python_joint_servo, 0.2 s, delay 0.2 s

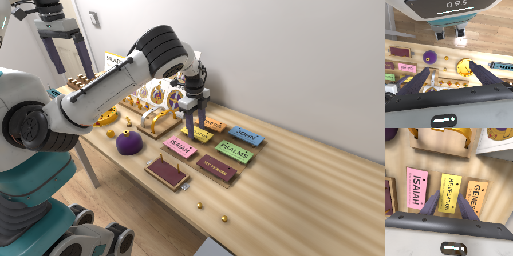R joints -43 133 17 93 124 -59 121, 468 -403 26, 0 0 -100, 97 -25 0, 57. L joints 133 6 -86 88 -47 98 -92, 303 -41 297, 0 0 -100, 0 100 0, 128. Torso joints 304. Base. Camera -169 -718 580, 71 37 -60, 42 -90 -6
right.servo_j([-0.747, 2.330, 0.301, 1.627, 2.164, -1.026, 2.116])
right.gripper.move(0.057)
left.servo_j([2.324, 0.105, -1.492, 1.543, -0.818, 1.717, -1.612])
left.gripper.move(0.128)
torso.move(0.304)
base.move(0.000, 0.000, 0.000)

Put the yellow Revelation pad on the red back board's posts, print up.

right.servo_j([-0.679, 2.324, 0.300, 1.634, 2.178, -1.088, 2.110])
right.gripper.move(0.053)
left.servo_j([2.325, 0.105, -1.492, 1.544, -0.818, 1.717, -1.611])
